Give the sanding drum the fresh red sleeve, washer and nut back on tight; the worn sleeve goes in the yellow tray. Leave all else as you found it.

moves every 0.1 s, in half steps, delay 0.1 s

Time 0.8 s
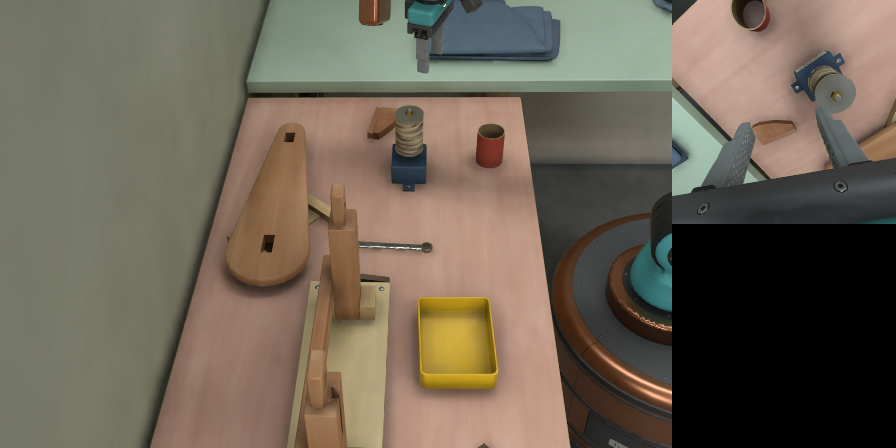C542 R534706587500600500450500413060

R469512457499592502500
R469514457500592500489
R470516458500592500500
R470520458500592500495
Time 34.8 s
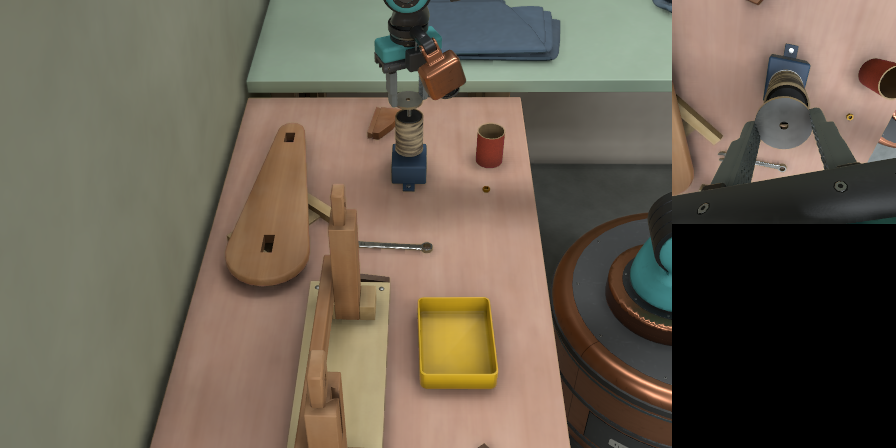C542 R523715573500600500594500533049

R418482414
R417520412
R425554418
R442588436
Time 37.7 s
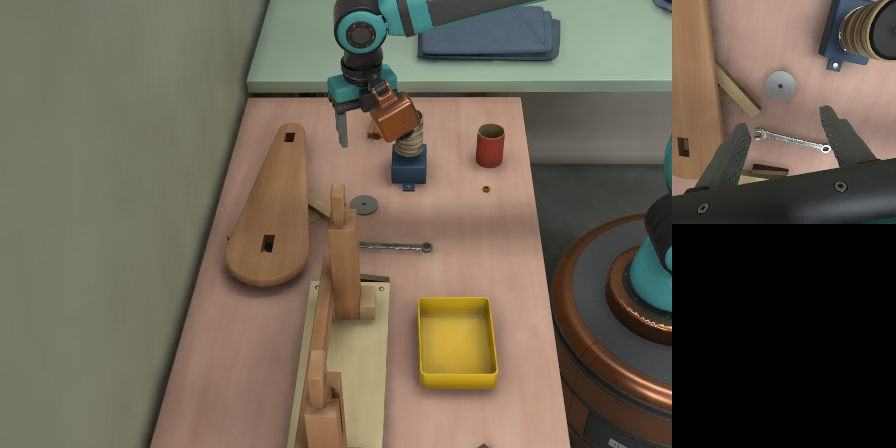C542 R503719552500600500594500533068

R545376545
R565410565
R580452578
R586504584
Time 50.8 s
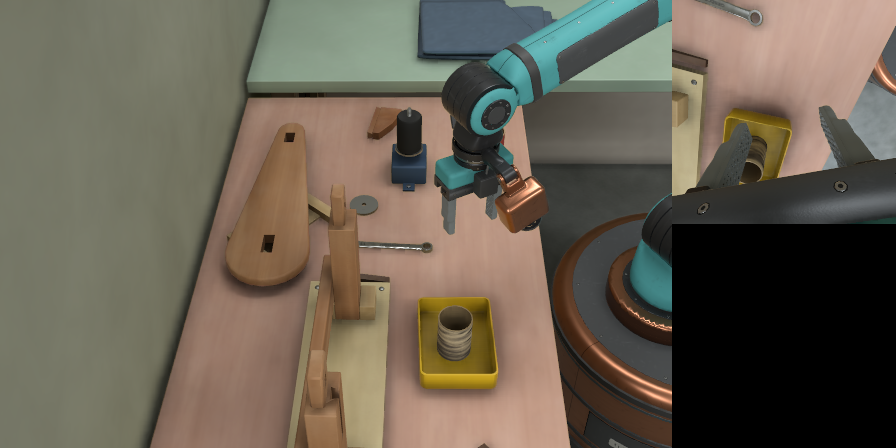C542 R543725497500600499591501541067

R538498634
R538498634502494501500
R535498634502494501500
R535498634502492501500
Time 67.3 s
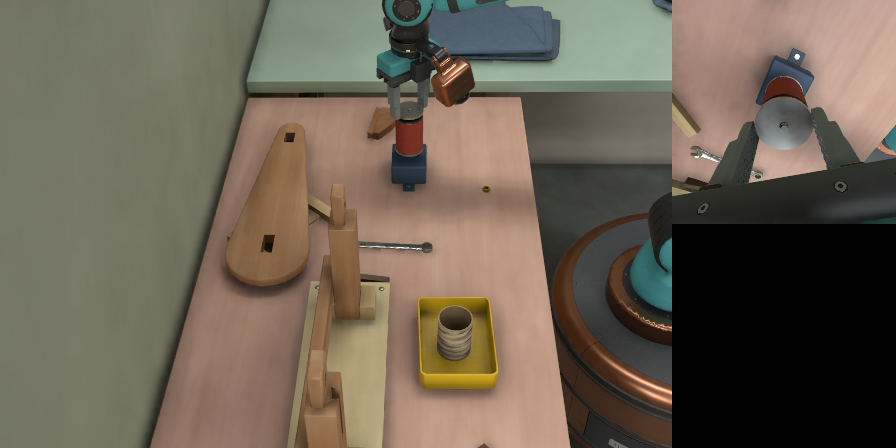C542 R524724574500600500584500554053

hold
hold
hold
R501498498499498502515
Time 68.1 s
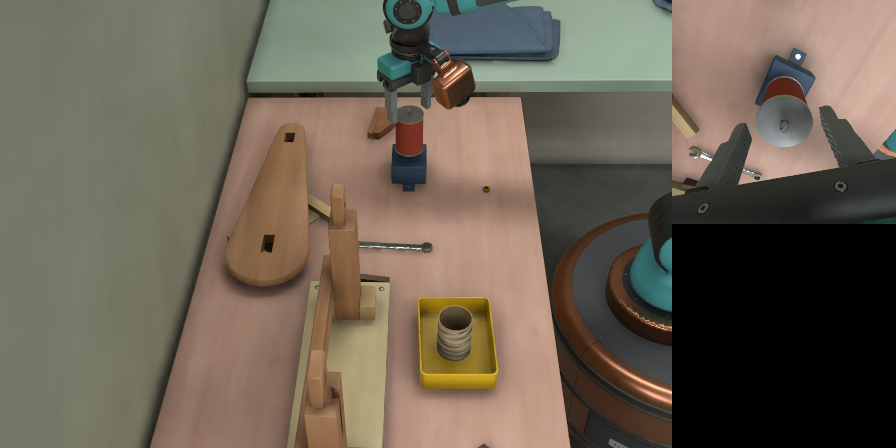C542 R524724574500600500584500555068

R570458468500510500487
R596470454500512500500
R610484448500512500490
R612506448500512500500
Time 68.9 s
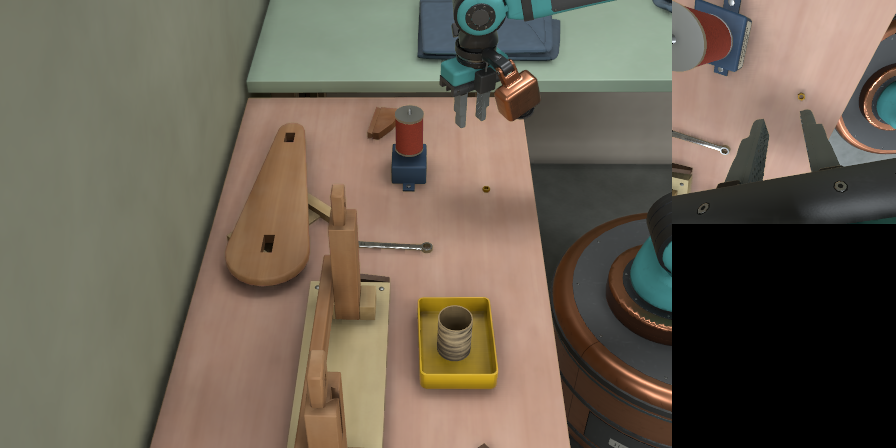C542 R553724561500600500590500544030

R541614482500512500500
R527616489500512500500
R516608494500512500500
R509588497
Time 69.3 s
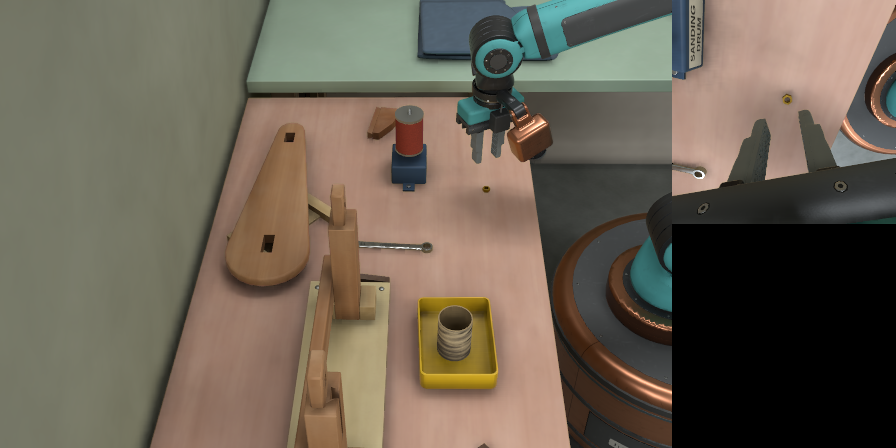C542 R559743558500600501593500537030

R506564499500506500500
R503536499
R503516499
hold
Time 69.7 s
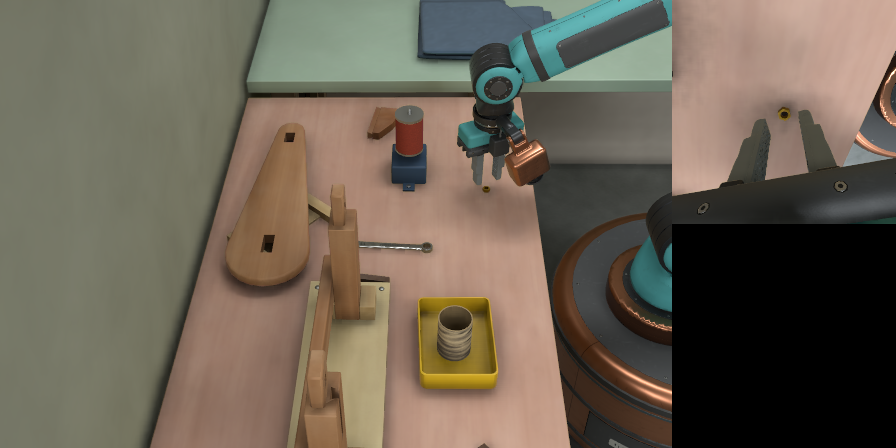C542 R560753558500600501594500533030

hold
hold
R503512499
R503524499499502502495
R501532498
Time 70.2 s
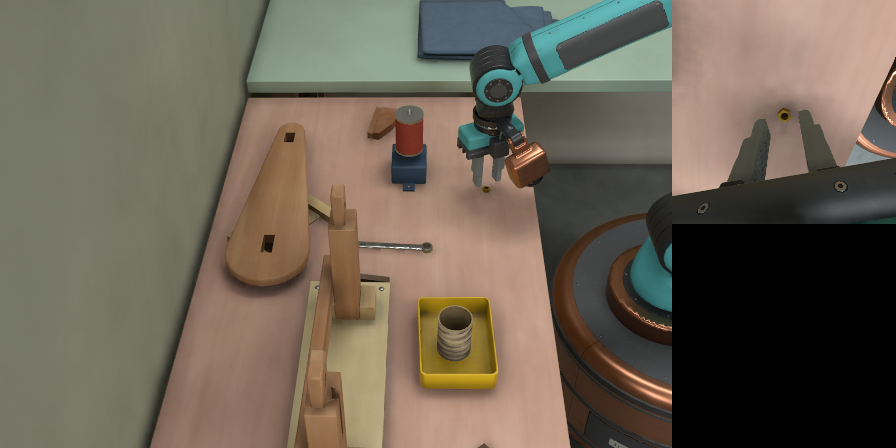C542 R560755558500600501594500533029

R501530498
hold
R503508499
hold
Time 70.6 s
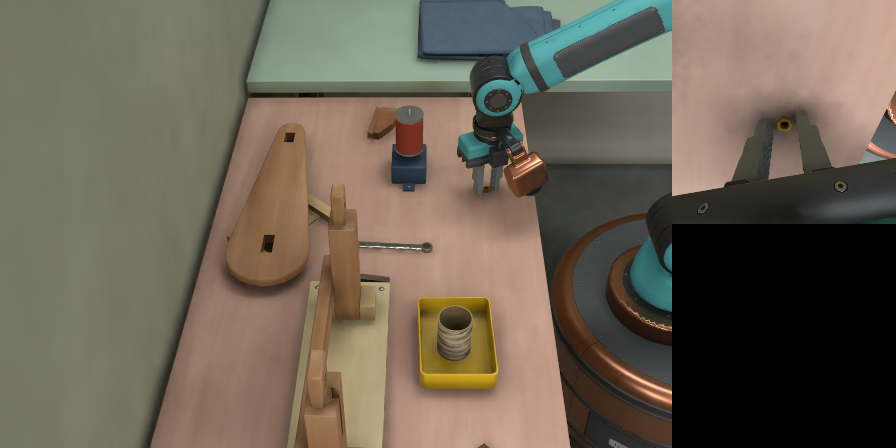C542 R560759558499600500595500533025

R502500501500500500476
hold
hold
hold
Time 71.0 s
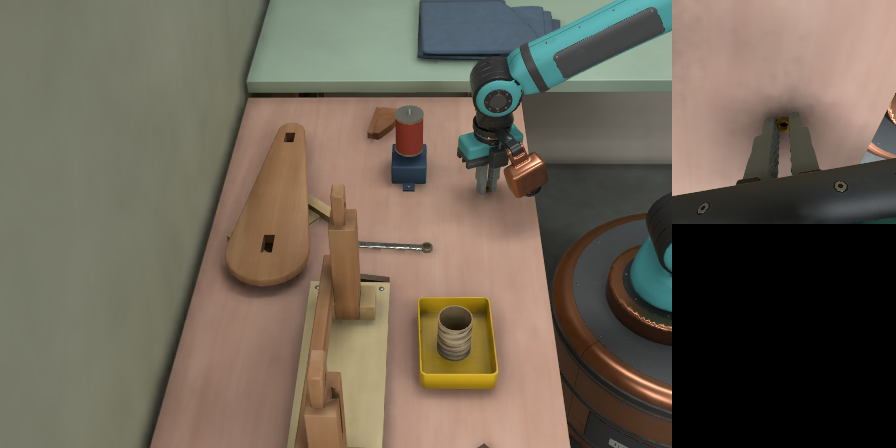C542 R560760558500600500595500533012

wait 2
R503478499500496500500
R501454498500492500500
R500422500500482500500
R496398502500474500500
R491380506500466500500
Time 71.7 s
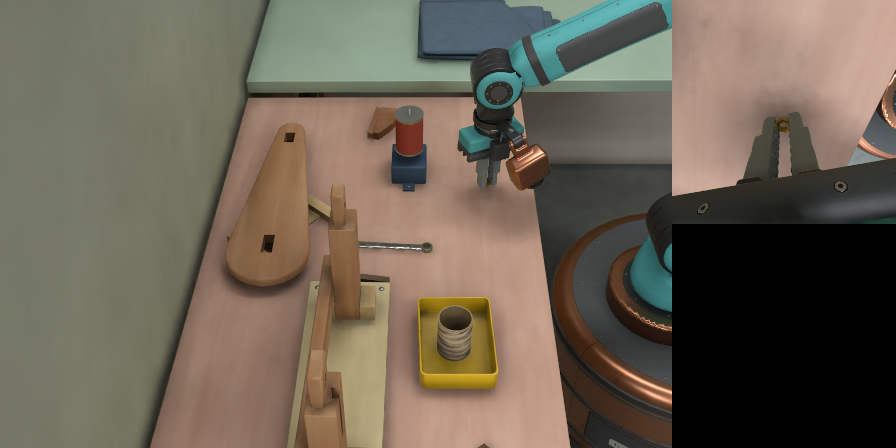C542 R560754558499600500593500537012

R484372509500462500500
R474374514500460500500
R463378519501460498500
R442392529501460498500
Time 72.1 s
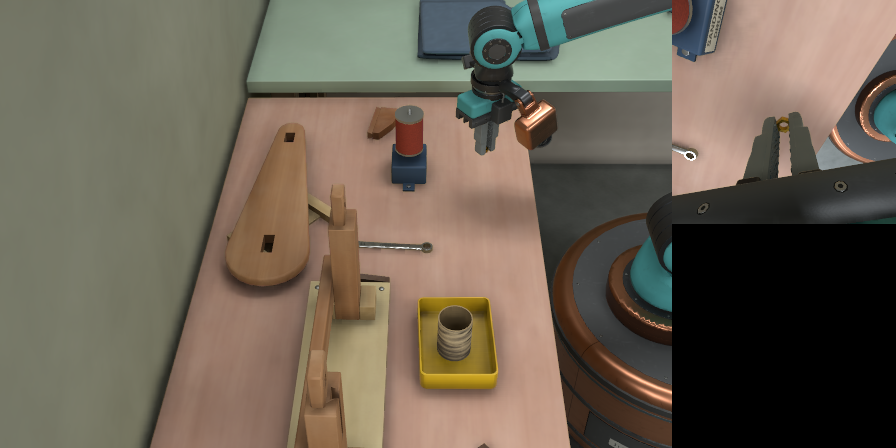C542 R557734559499600500583501555012

R422410537501460498500
R403442548500460500500
R392468553500462500500
R389490553502462501500
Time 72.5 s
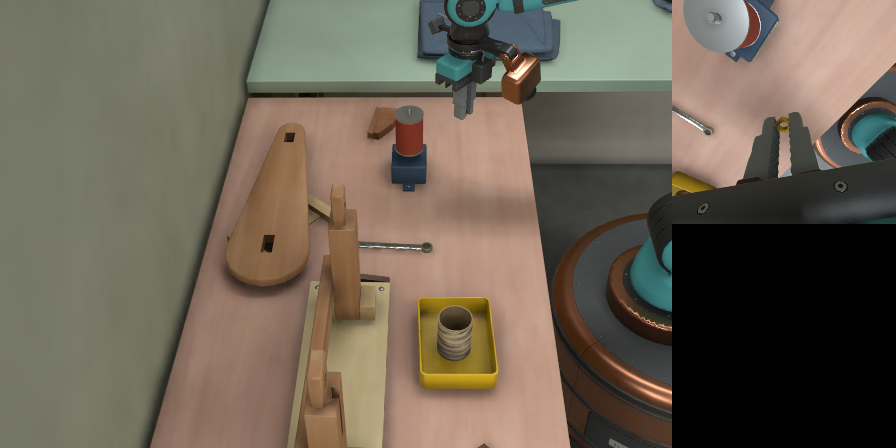C542 R546718564500600500568500573012

R396504550502466501500
R418514539502472501500
R445518528501480503500
R471514514501488503500
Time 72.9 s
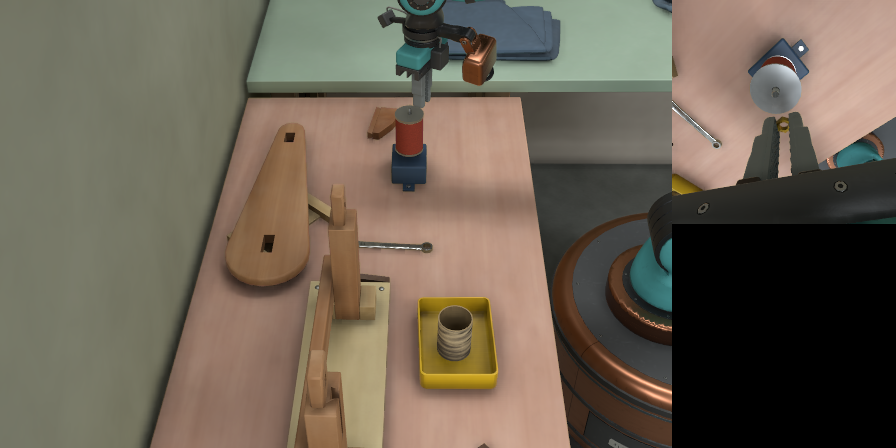C542 R530717572500600500554500584012

hold
R497502501500498500500
hold
hold
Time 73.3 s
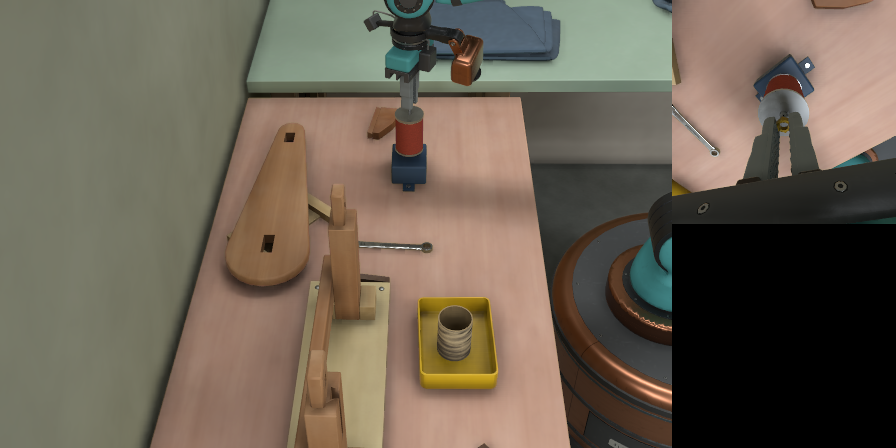C542 R524720574500600500547500588012

R503498499
R503500499
R503504499
R503510499
R503514499
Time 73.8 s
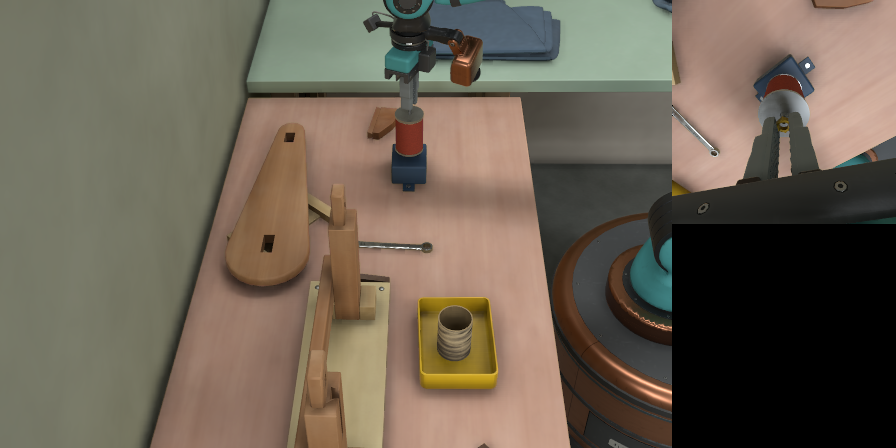C542 R524720574500600500547500588012

R503514499
R503514499
R503510499
hold
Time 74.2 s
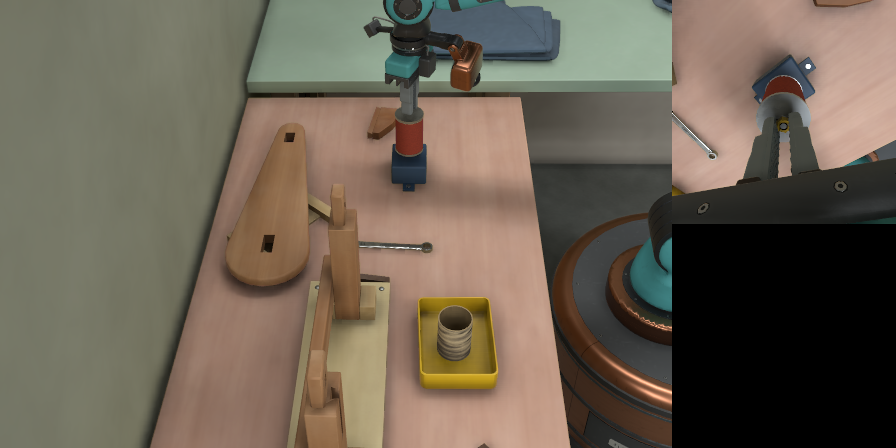C542 R524723574500600500547500588012

hold
R503500499500544500500
R503500499500590500500
R503500499500624500500
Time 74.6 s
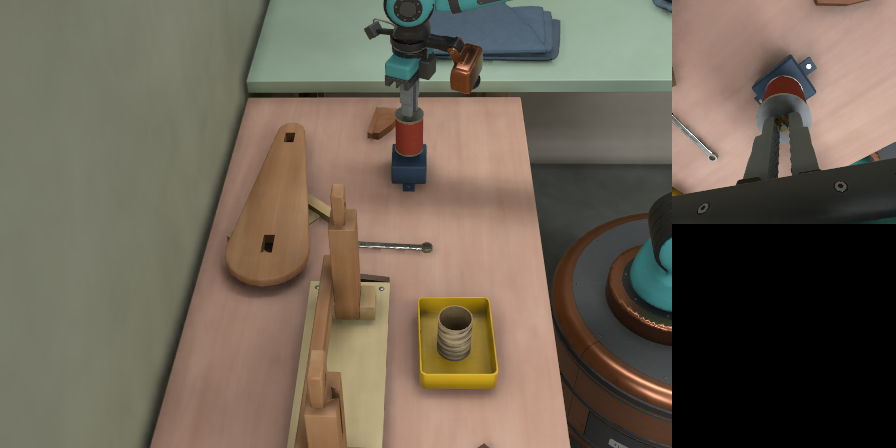C542 R524724574500600500552500586011

R503500499500634500500
R503500499500638500500
R503500499500640500500
R503500499500640500500
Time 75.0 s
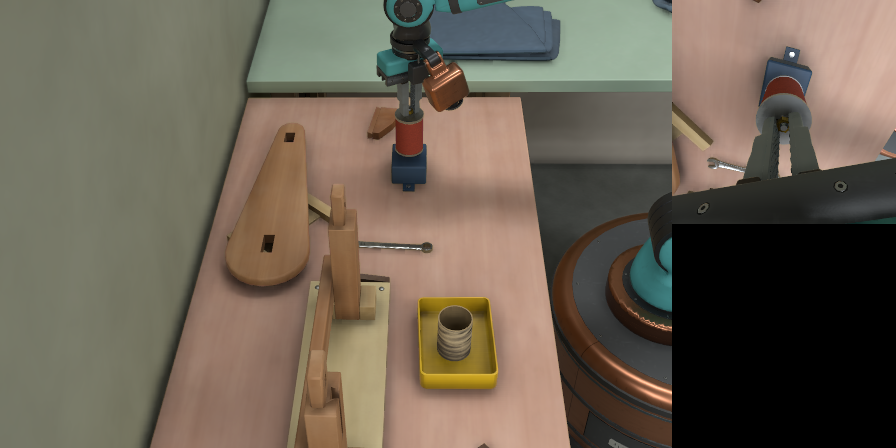C542 R524724574500600500596500529011

R502500501500640500500
R502500501500640500500
R502500501500640500500
R502500501500640500500
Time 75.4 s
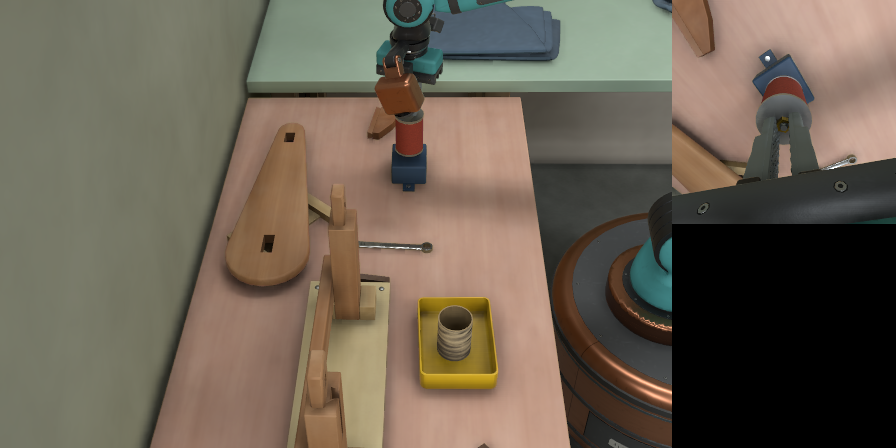C542 R524724574500600500587500450011

R503500499500638500500
R503500499500638500500
R503500499500640500500
R503500499500640500500
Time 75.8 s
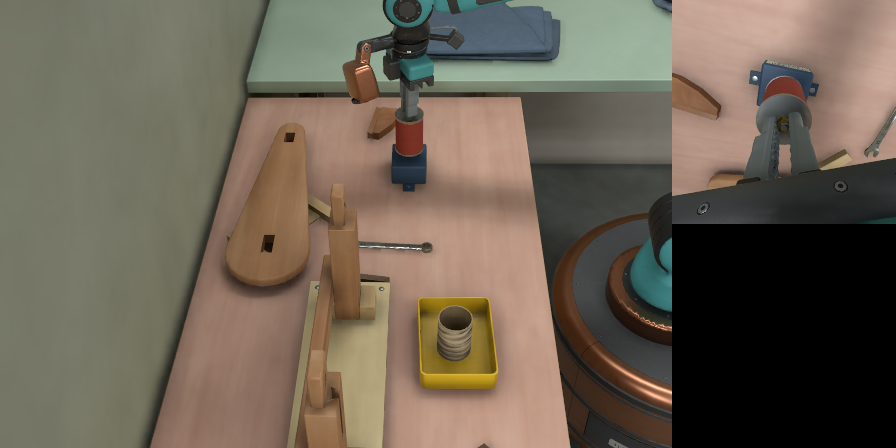C542 R524724574500600500525500403011

R502500501500640500500
R502500501500640500500
R502500501500640500500
R503500499500640500500
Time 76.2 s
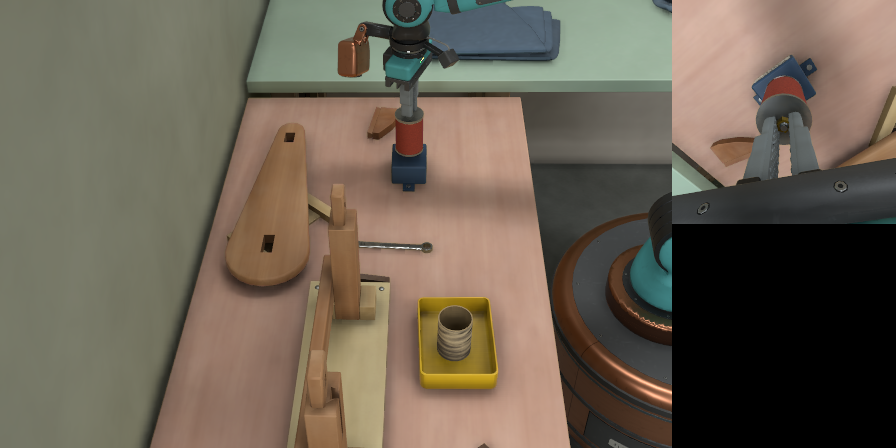C542 R524724574500600500447500415011

R503500499500638500500
R503500499500638500500
R503500499500640500500
R503500499500640500500
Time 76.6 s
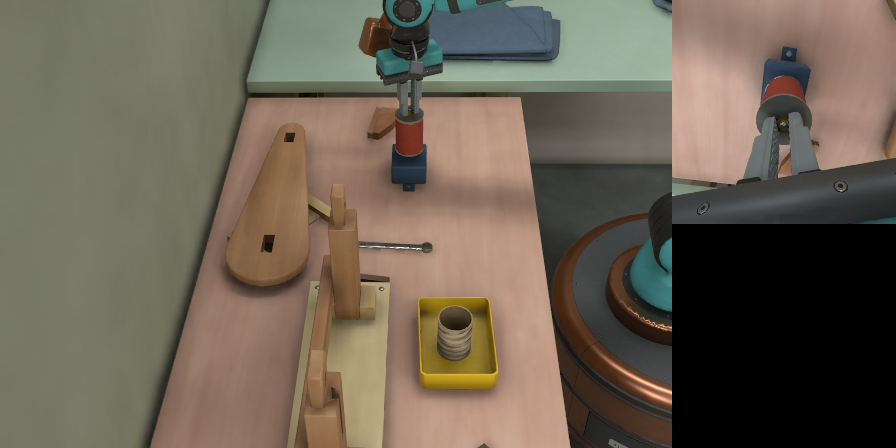C542 R524724574500600500402500480011

R503500499500640500500
R503500499500638500500
R503500499500638500500
R503500499500640500500
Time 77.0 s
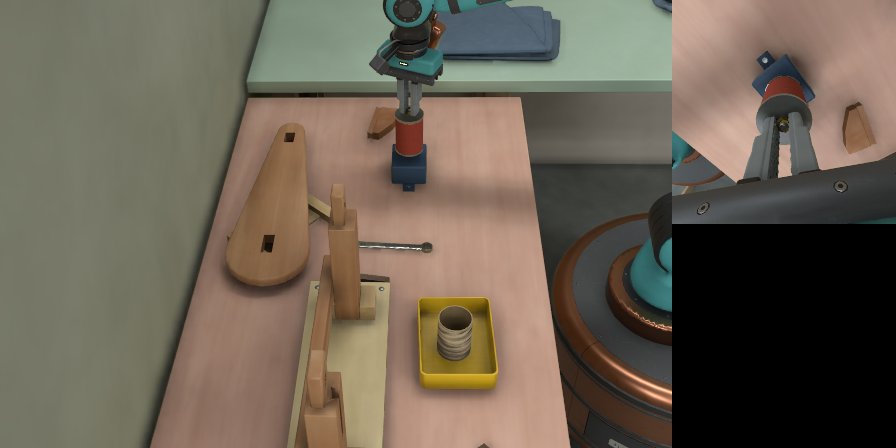C542 R524724574500600500418500557011

R503500499500632500500
R503500499500596500500
hold
hold
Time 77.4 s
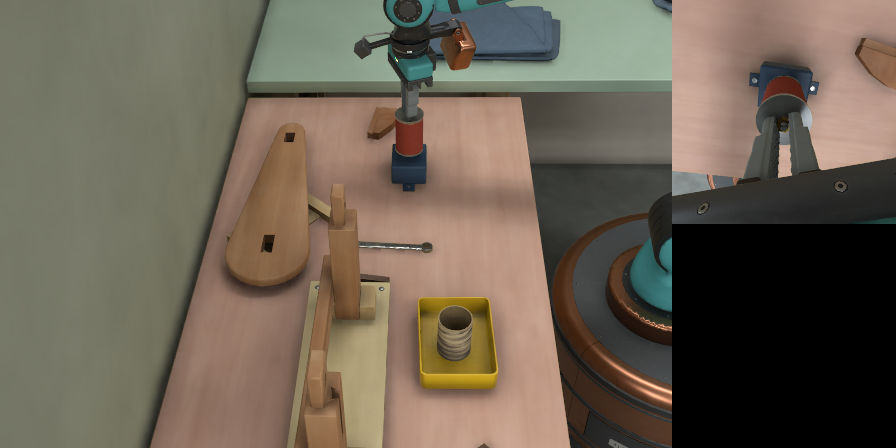C542 R524724574500600500472500596011

hold
hold
hold
R502500501500500500510
hold
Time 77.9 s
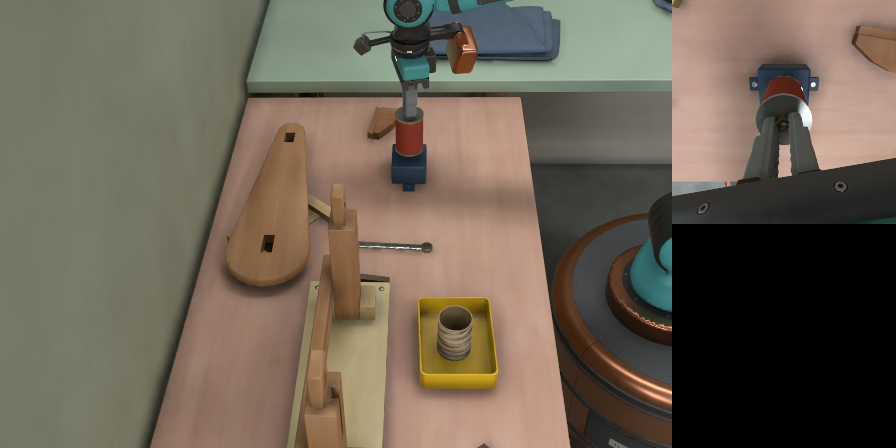C542 R524724574500600500486500599011

hold
hold
R501496498500476500500
R501496498500434500500
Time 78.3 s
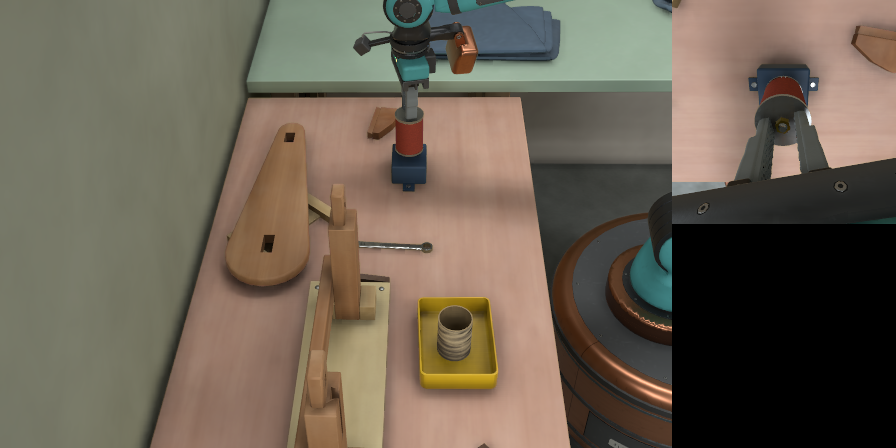C542 R524724575500600500486500599021

R501496498502394501500
R503498499502372501500
R503498499502364501500
R503498499500362500500
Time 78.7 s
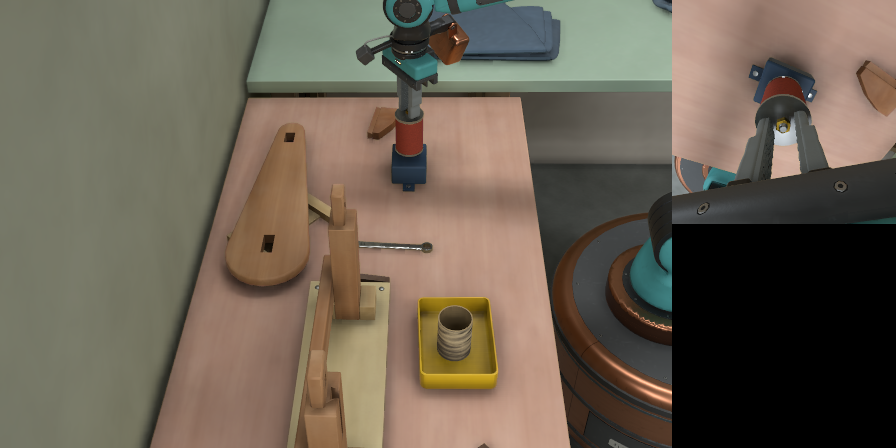C542 R524724574500600500441500581021

R501496498500362500500
R501496498500362500500
R503496499500362500500
R503498499500362500500
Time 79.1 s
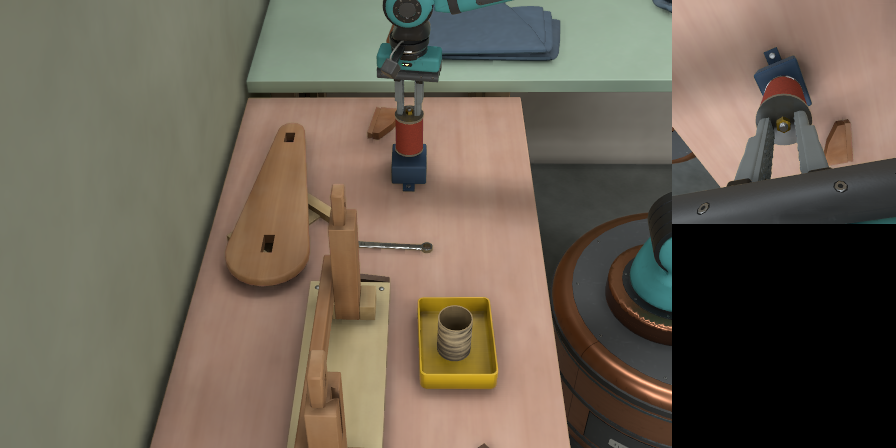C542 R524724574500600500401500513021

R503498499500362500500
R503498499499362502500
R503498499499362502500
R503496499499362502500
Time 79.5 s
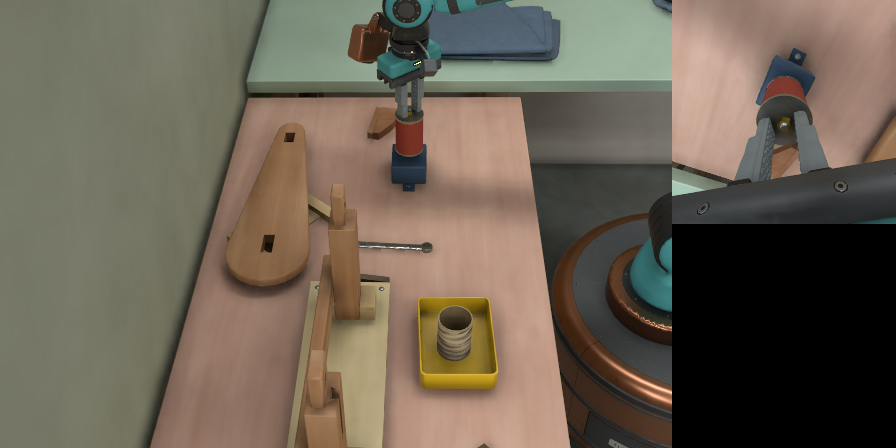C542 R524724574501600500422500438021

R501496498502362501500
R501496498502362501500
R501498498500362500500
R502498501500362500500
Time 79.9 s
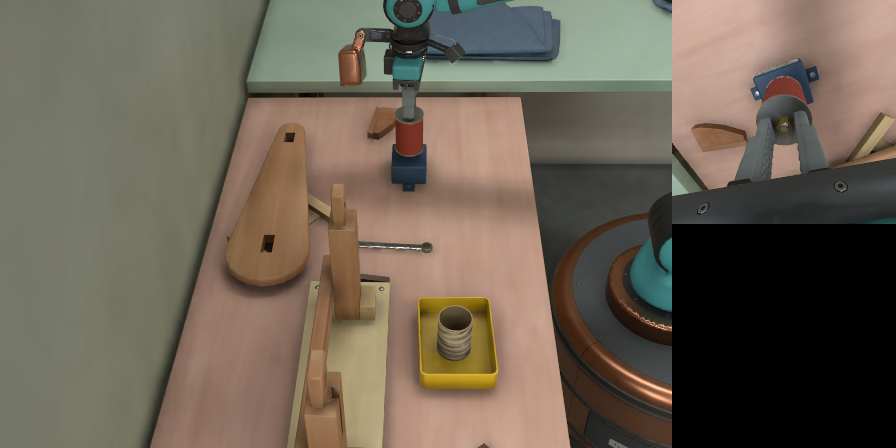C542 R524724574500600500491500400021

R502498501500362500500
R502496501500362500500
R503496499500362500500
R501498498500362500500
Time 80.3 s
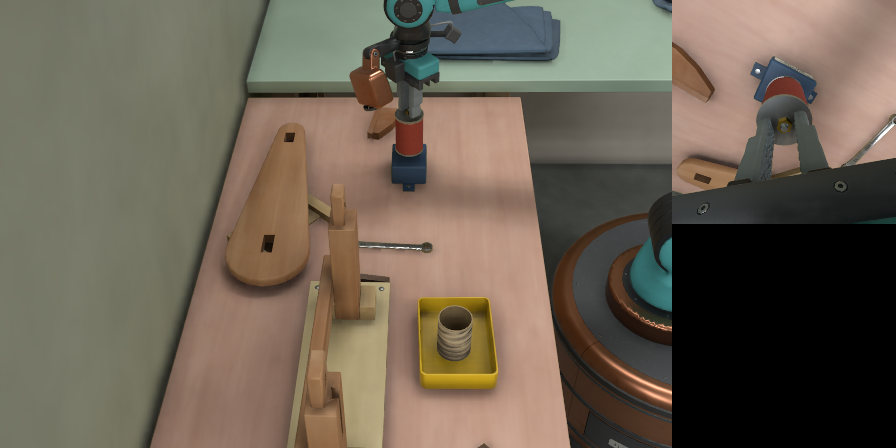C542 R524724574500600501565501424021

R501498498500362500500
R501498498500362500500
R503498499501362498500
R503496499501362498500
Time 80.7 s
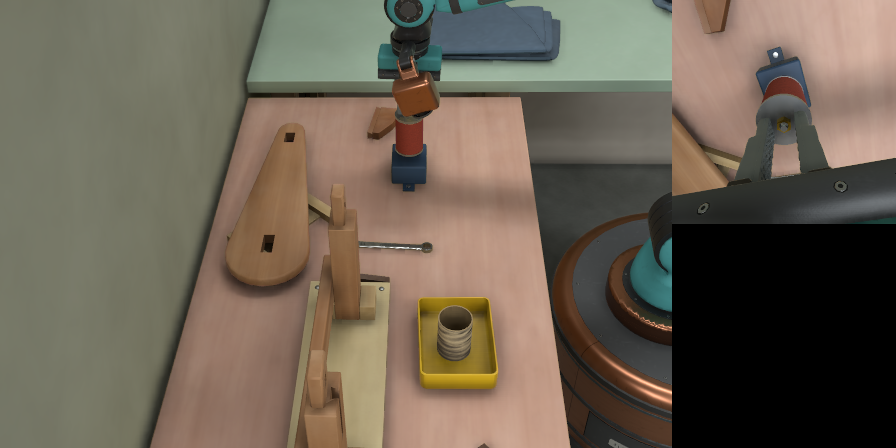C542 R524724574499600500600501495021

R502496501501386498500
R500498500500428500500
hold
R503498499
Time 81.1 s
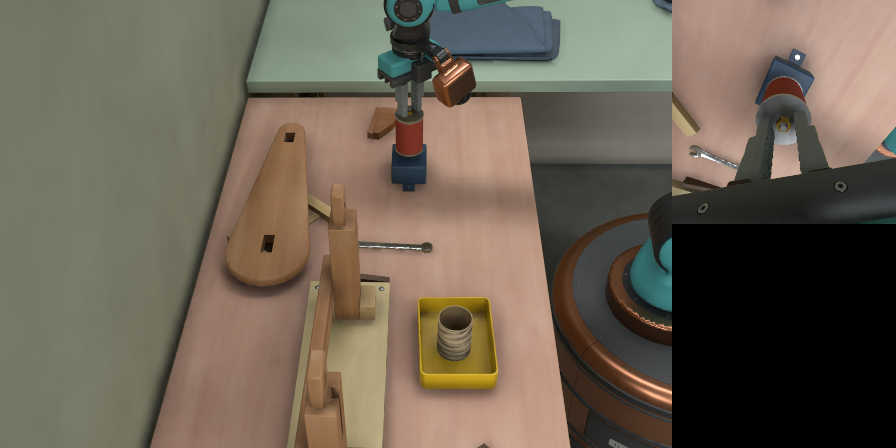C542 R524724574500600500581500559021

R503498499500498500479
hold
hold
hold
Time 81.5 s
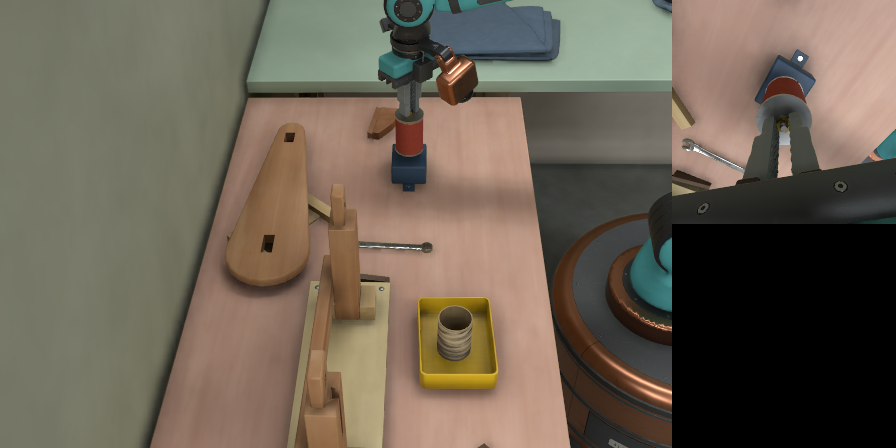C542 R524724574499600500578500562012

R503498499500526500500
R503498499500568500500
R503498499500606500500
R503498499500628500500
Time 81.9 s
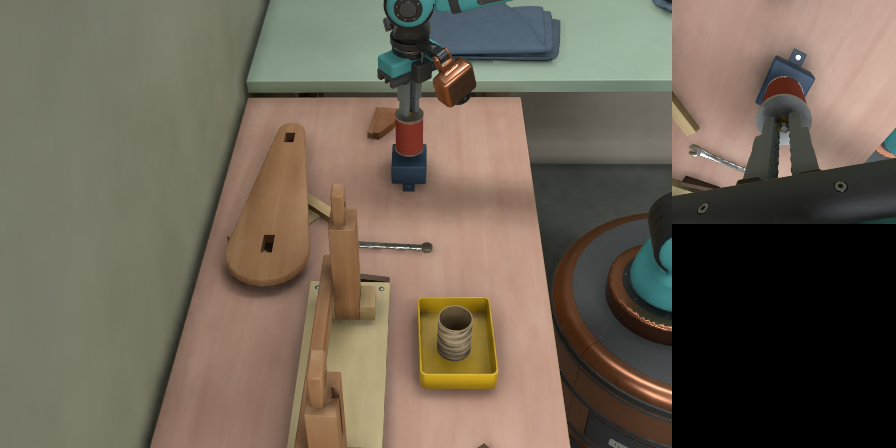C542 R524724574499600500586500551011

R503498499500636500500
R503498499500638500500
R503498499500638500500
R503498499500638500500
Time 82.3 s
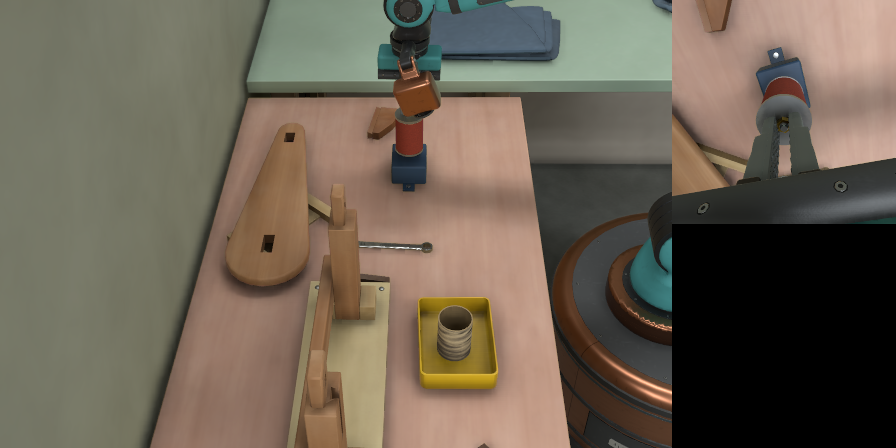C542 R524724574500600500597500477011

R503498499499638502500
R503498499499638502500
R503498499499638502500
R501498498499638502500
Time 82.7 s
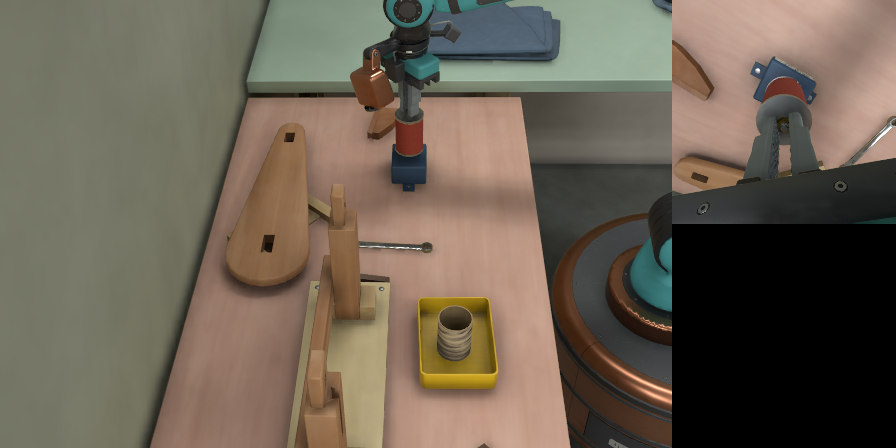C542 R524724574500600500551500414011

R501498498499638502500
R502498501499638502500
R502498501499638502500
R502498501500638500500
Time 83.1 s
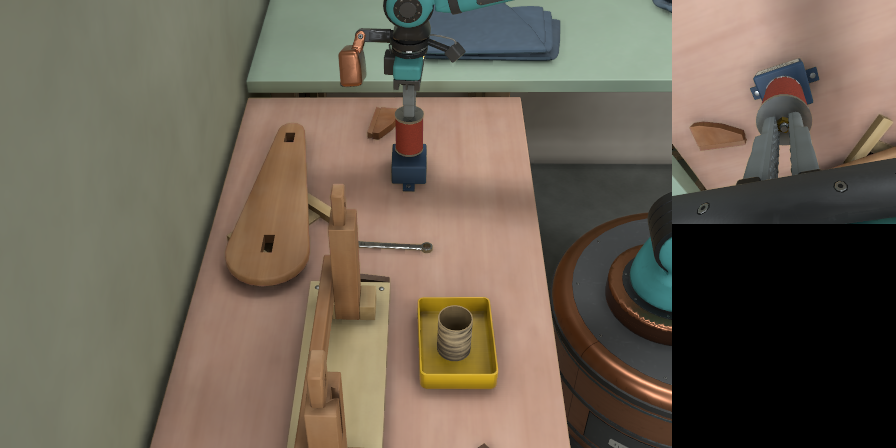C542 R524724574500600500473500404011

R502498501500638500500
R502498501500638500500
R502498501500638500500
R502498501500638500500
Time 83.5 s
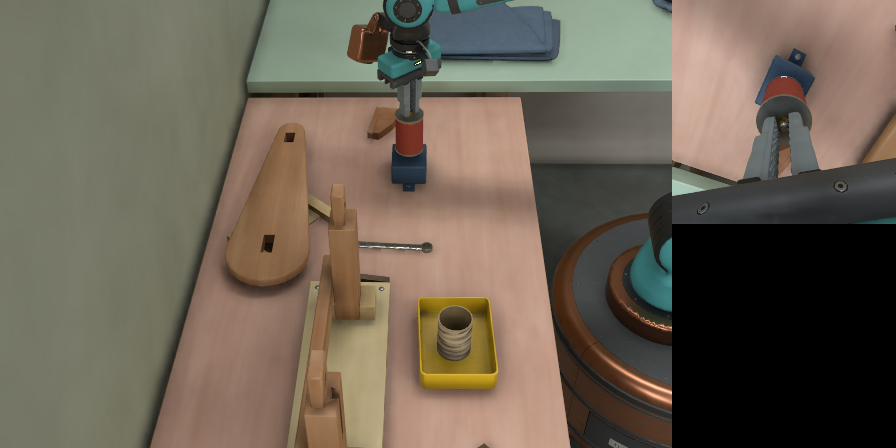C542 R524724574500600500412500452011

R502498501500638500500
R502498501500638500500
R502498501500638500500
R502498501500638500500
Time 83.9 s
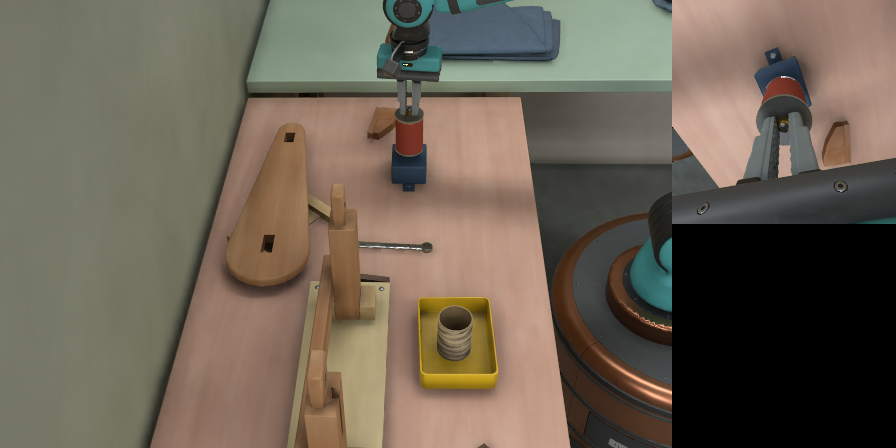C542 R524724574500600500402500521011

R503498499500638500500
R503498499500638500500
R503498499500614500500
R503498499500572500500
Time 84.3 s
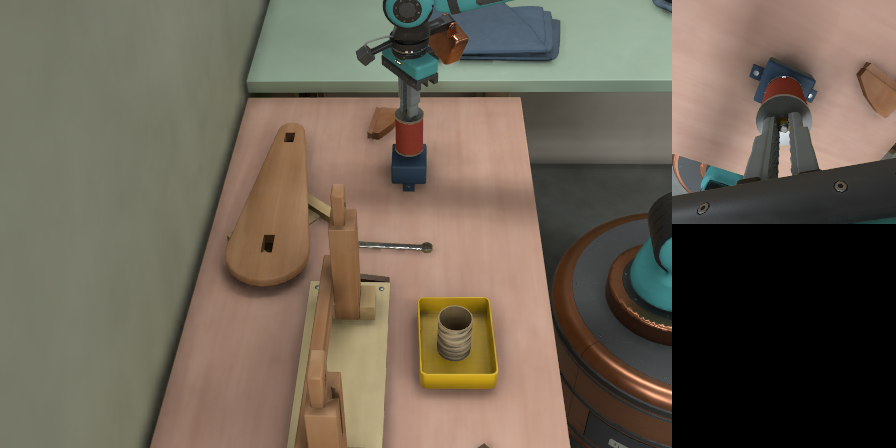C542 R524724574500600500447500585011

hold
hold
hold
hold
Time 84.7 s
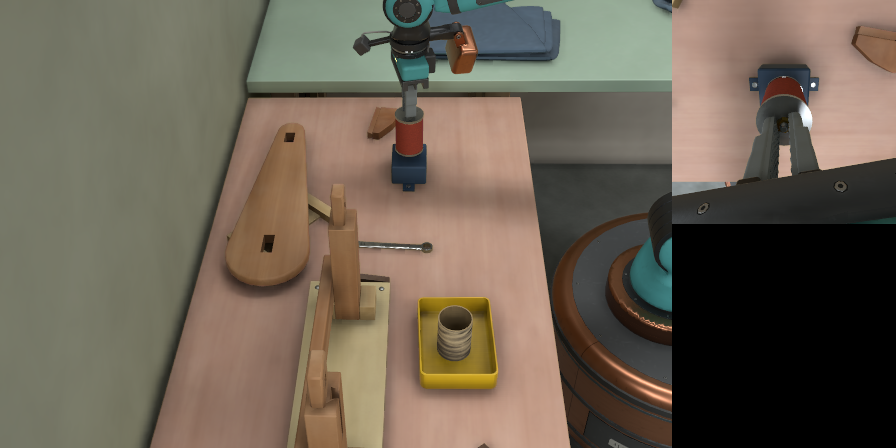C542 R524724574500600500486500599011

R503498499500500500510
hold
hold
hold
R502498501500492500500
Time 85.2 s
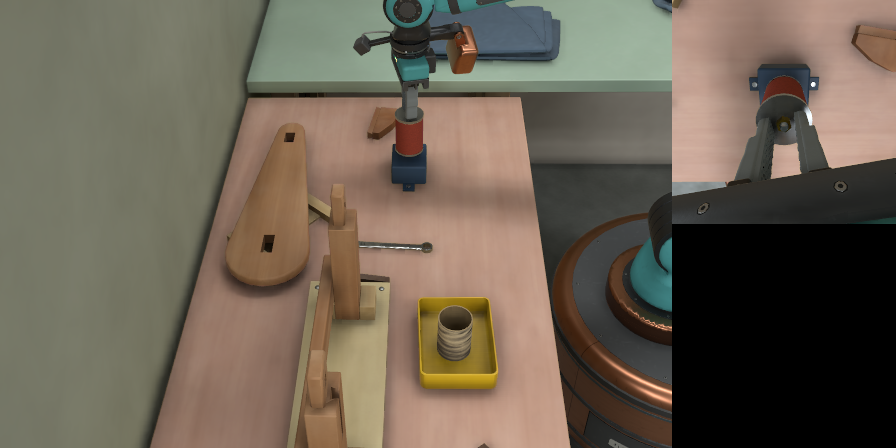C542 R524724574500600500486500599021

R502498501500454500500
R503498499500412500500
R501498498500380500500
R501498498502366501500
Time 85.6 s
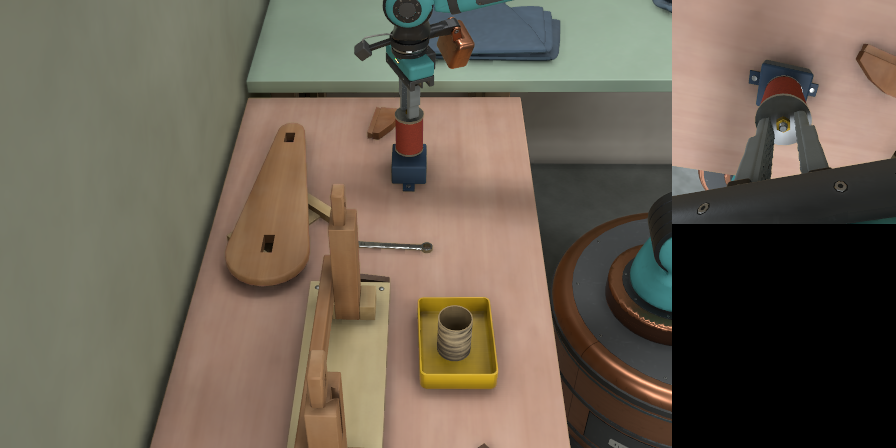C542 R524724574500600500457500590021

R501496498502362501500
R503496499500362500500
R503496499500362500500
R503498499500362500500
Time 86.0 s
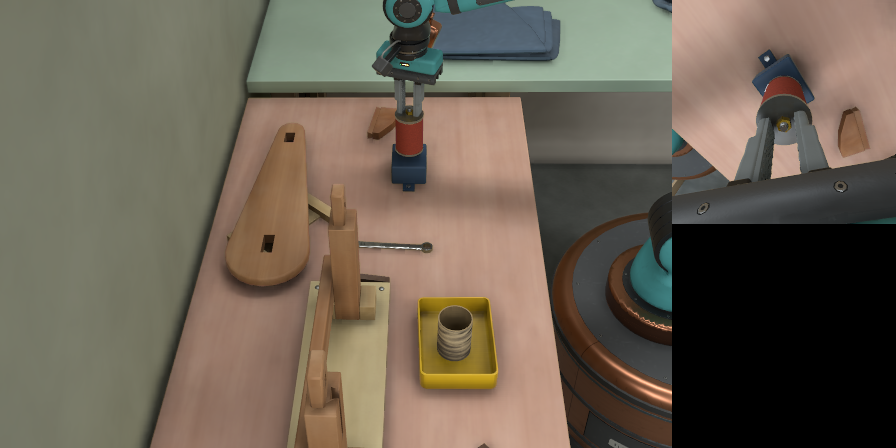C542 R524724574500600500405500532021

R503498499499362502500
R503498499499362502500
R502498501499362502500
R500498500502362501500
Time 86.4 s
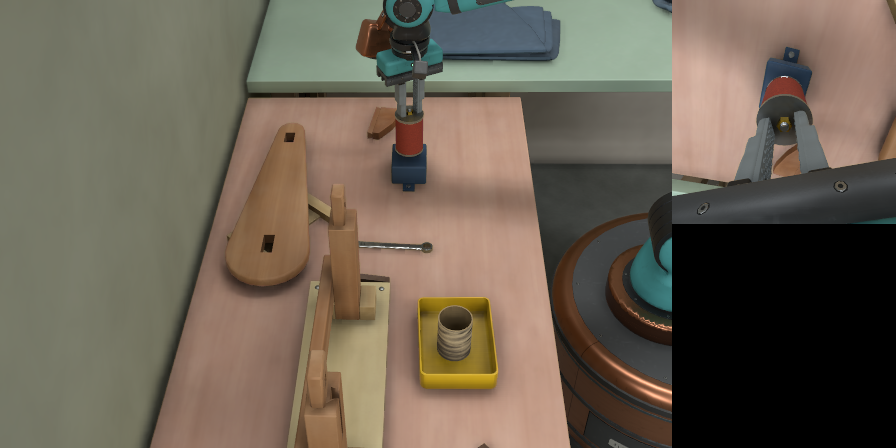C542 R524724574500600500411500454021

R501498498502362501500
R501498498500362500500
R503498499500362500500
R503498499500362500500
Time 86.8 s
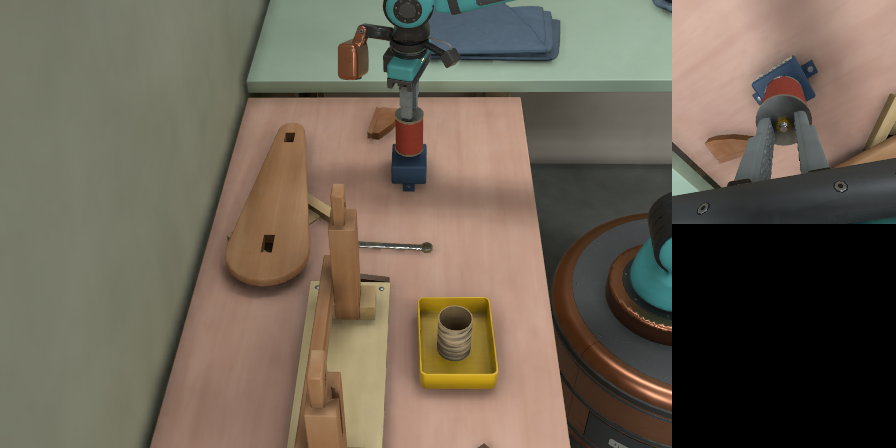C542 R524724574500600500471500404021

R503496499500362500500
R503496499500362500500
R502498501500362500500
R502498501500362500500
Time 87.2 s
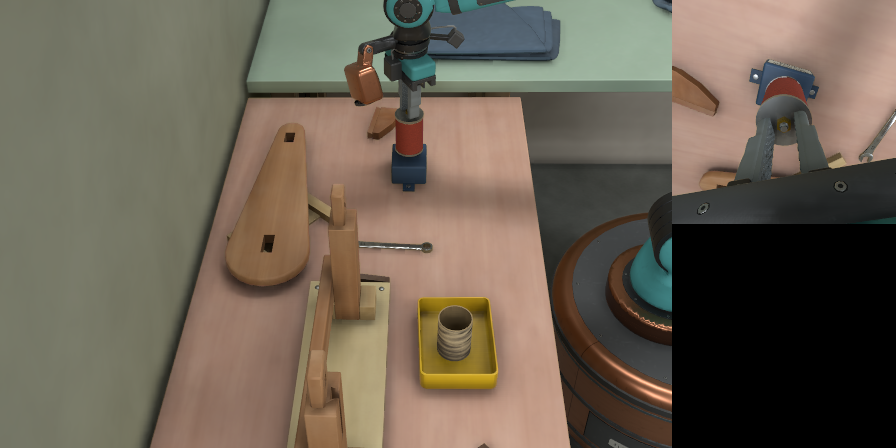C542 R524724574500600500549501413021

R501498498500362500500
R501498498500362500500
R501498498500362500500
R503498499500362500500
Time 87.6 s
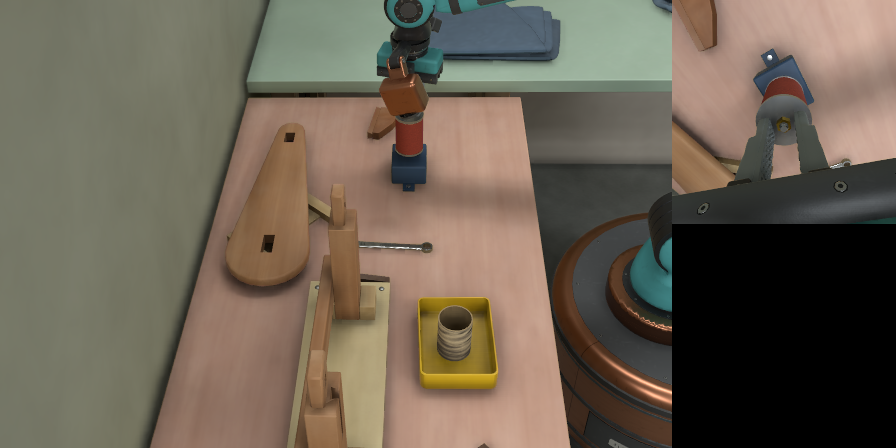C542 R524724574499600500594501466021

R503496499501362498500
R503496499501370498500
R500498500501408498500
R500498500500450500500
